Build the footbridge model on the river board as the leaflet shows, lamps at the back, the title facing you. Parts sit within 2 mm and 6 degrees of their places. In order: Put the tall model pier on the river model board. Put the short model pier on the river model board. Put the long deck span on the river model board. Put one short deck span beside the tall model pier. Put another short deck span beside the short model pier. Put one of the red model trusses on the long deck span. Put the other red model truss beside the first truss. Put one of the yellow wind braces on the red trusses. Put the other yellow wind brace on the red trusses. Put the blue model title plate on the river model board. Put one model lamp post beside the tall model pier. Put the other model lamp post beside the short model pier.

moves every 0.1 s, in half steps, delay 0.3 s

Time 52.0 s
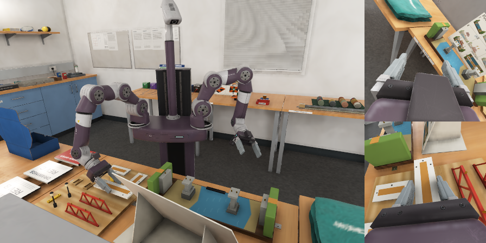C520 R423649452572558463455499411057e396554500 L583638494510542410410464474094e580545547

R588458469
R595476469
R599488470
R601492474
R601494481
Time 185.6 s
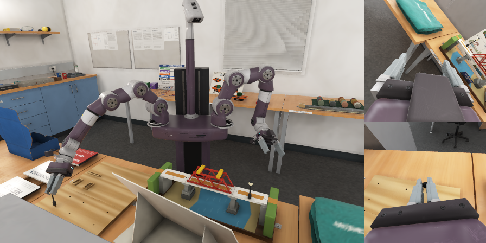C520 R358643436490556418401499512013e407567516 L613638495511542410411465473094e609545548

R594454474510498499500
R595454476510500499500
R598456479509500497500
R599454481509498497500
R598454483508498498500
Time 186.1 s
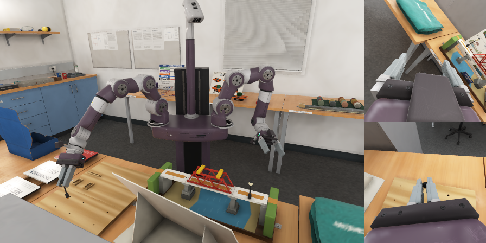C520 R379630430490563423401499512013e421550514 L613638495511542410411464473094e609545548

R597454488506500499500
R598454493506500499500
R599454499
R600458504503498499500
R600464509
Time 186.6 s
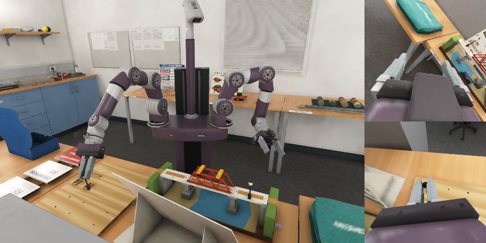C520 R405618425490568428401499513013e437536515 L613638495511542410411464473094e609545548

R602482517
R604498524498500499500
R604508531496500499500
R598512536496498499500
R578512535496498499500
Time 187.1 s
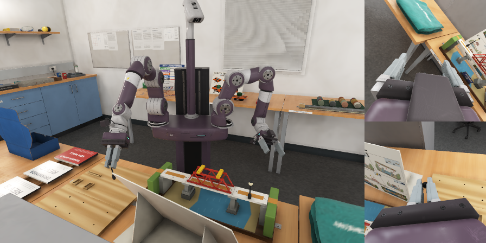C520 R432608426490569429401499513013e451526521 L613638495511542410411464473094e609545548

R558510529
R549506523497500498500
R549506523496500499500
R566506534493498500500
R583508545490500501500
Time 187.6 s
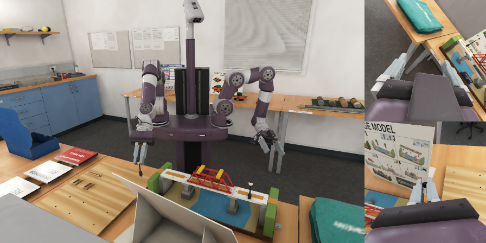C520 R455610434490567426401499513013e461532533 L613638495511542410411464473094e609545548

R589508550490500501500
R584510551490500501500
R568514543492498502500
R548518529493498500500
R523518515
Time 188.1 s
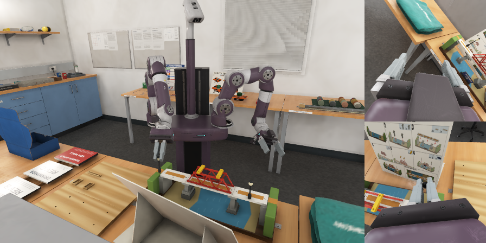C520 R475612444489561421401499513013e467528536 L613638495511542410411464473094e609545548

R505514503
R497512501
R497508501
hold
hold
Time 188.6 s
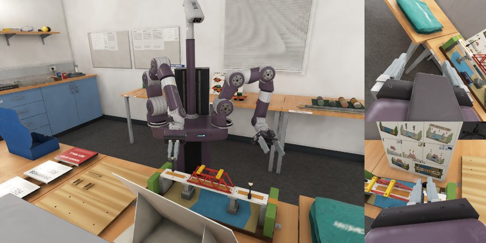C520 R486616451490556418401499512013e471530537 L613638495511542410411464473094e609545548

hold
hold
R497500501
R496502499
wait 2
R497498501
hold
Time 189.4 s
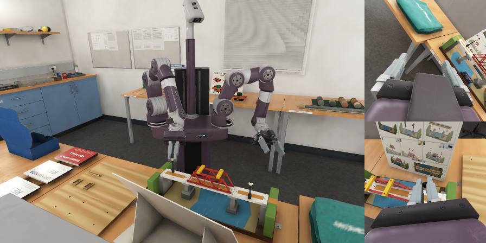C520 R486617451490556418401499512013e472530536 L613638495511542410411464473094e609545548

R497500501
R496506499
R495510497498500499500e504504491
R495510497e506504487
R496510499e505502489
Re506500492 Le498500499
R499502502
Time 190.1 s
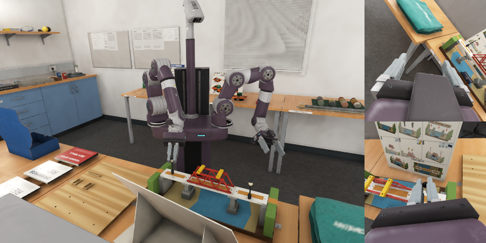C520 R485619450490556418401500512013e472531535 L613638495511542410411464473094e609545548

hold
hold
R498498499
R501498498
hold
R498500499
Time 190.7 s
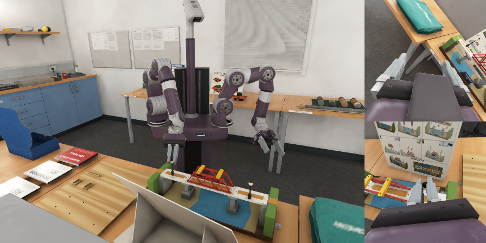C520 R486620450490556418401500512013e473531533 L613638495511542410411464473094e609545548

hold
R497500501
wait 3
R499502502499500497500
R499506502
R497508501
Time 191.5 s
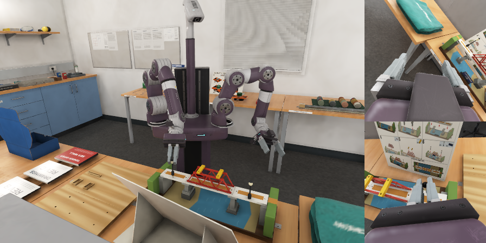C520 R486620450490556418401500512013e473531533 L613638495511542410411464473094e609545548

R497510501
R497512501
R498510499
R498506499
hold
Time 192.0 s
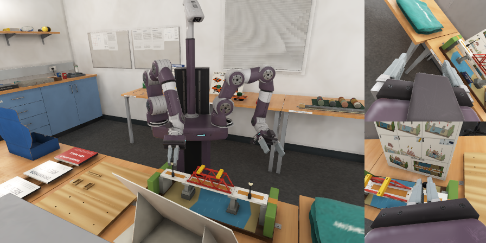C520 R486622450490556418401501512013e473532533 L613638495511542410411464473094e609545548

hold
R499502502500500500514
hold
hold
R497500501
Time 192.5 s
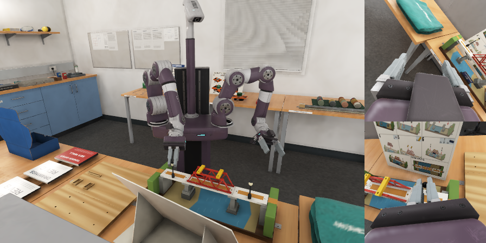C520 R486623450490555417401501512014e474533532 L613638495511542410411464473094e609545548

R497496501
R499482502e498484503 Le498500499
R499466504500500500504
R499450509
R501442520500500500531
R503436538
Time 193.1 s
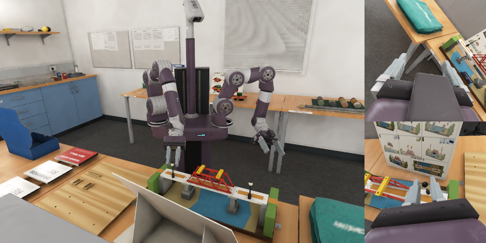C520 R486622450490555417401501512027e473532532 L613638495511542410411464473094e608545548

R505436554500500500525
R505444558
R503454553502500501511
R501466539
R499478523
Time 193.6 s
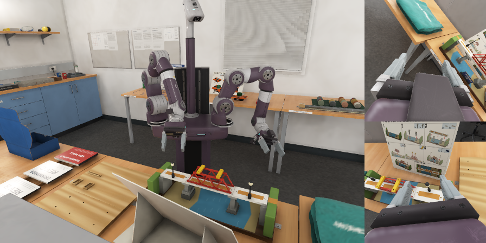C520 R487606459491555417401501512084e469520543 L613638495511542410411464473094e608545548

hold
R499498502
hold
hold
hold
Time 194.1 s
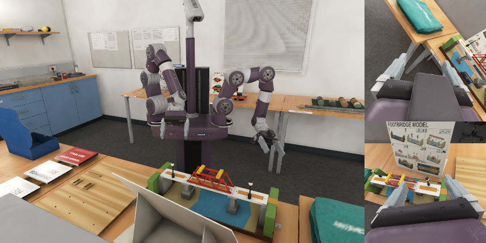C520 R488598468491556417401500512094e465514550 L613638495511542410411464473094e608545548

hold
hold
hold
hold
hold
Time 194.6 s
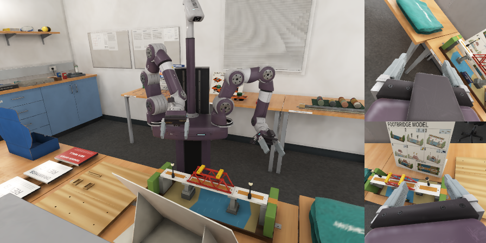C520 R488598468490556418401500512094e465513550 L613638495511542410411464473094e608545548

hold
hold
hold
hold
hold
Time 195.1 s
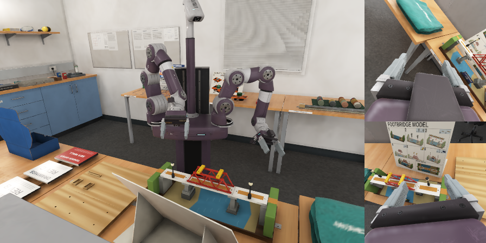C520 R488598468490556418401500512094e465513550 L613638495511542410411464473094e608545548

done
